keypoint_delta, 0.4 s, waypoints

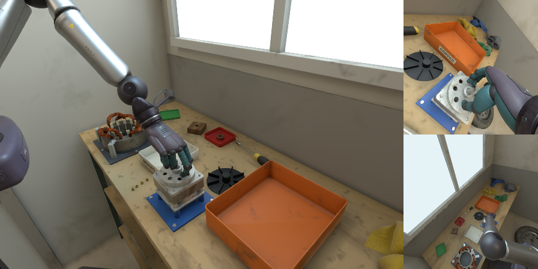R -92 402 499, 0 100 -2, 77 -1 -63, 46, tips 15 16 124, 24 77 125, 7 77 125, -10 40 65, -22 39 59. Base. Camera 1360, -3 51 86, 100 5 0

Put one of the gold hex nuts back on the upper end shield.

R500480500496500503503500497t500500500i500500500m500500500r500500500l500500500
